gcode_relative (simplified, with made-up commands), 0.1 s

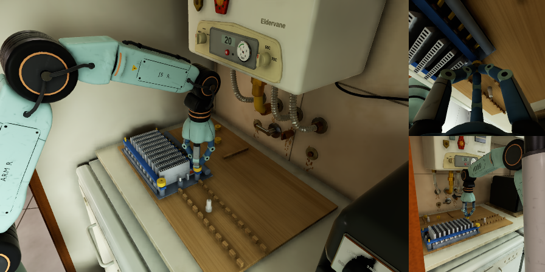R 486 19 83, -2 4 -100, 33 -94 -4, 5, tips 0 -10 147, 9 5 147, -9 5 147. Base. Camera 118 -526 580, 50 69 -53, 82 -58 1

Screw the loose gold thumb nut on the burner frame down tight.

G91 G1 X-0.1 Y0.0 Z-5.2 A-0.1 B-0.2 C2.4 S5.5
